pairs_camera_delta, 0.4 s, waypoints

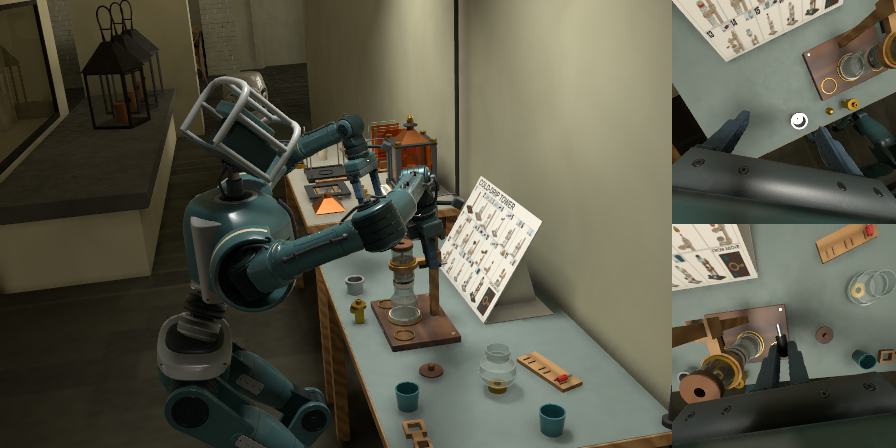R 225 89 1645, 22 90 38, 26 32 -91, 12. L 98 -74 1983, 28 93 23, -48 34 -81, 92. Base. Camera 897, -7 -93 -35

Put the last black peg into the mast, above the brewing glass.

R: position x=-46 y=-70 z=+59 rotation rx=+0.5 ry=+3.4 rz=+1.5 grip=-12 | L: position x=+0 y=+0 z=+0 rotation rx=+0.0 ry=+0.0 rz=+0.0 | base forward=+0 left=+0 turn_left=+0.0
